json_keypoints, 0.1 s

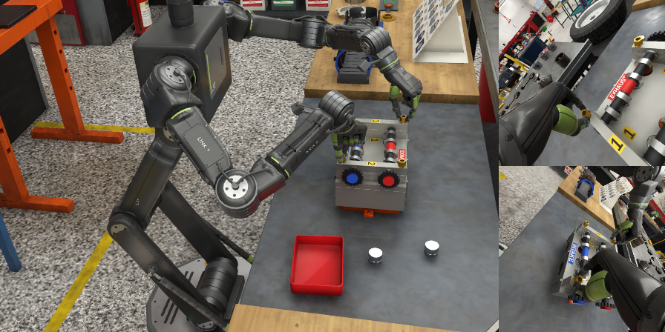R 450 -108 171, 0 -1 -100, 22 98 -1, 4, tips 16 33 124, 16 60 125, 6 45 64, -10 43 57, -22 41 52. L 598 110 172, 0 0 -100, -92 40 0, 4, tips 15 -34 124, 16 -62 125, 7 -45 63, -10 -43 56, -22 -42 51. Base. Camera 559 -1371 1026, -23 79 -57, 97 22 -7
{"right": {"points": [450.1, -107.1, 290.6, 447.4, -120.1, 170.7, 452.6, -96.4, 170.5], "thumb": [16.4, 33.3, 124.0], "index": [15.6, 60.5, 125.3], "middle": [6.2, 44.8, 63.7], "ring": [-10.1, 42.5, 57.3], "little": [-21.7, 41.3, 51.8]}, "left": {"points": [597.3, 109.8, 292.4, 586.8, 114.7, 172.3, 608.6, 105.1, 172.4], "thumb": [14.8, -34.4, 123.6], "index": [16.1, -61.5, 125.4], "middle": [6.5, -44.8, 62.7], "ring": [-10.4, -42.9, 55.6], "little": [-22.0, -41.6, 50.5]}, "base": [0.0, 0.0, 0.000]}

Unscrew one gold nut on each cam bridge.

{"right": {"points": [449.7, -108.0, 290.5, 452.1, -118.3, 170.5, 447.0, -99.0, 170.4], "thumb": [16.3, 47.3, 119.5], "index": [17.8, 44.5, 119.8], "middle": [6.1, 44.8, 63.6], "ring": [-10.2, 43.0, 56.7], "little": [-21.5, 41.3, 51.3]}, "left": {"points": [597.4, 108.4, 292.2, 587.6, 108.1, 172.2, 607.6, 109.3, 172.2], "thumb": [17.3, -41.9, 121.1], "index": [17.1, -50.8, 122.1], "middle": [6.4, -44.7, 62.9], "ring": [-10.6, -42.5, 55.7], "little": [-21.4, -41.3, 50.7]}, "base": [-0.1, -0.1, -0.001]}
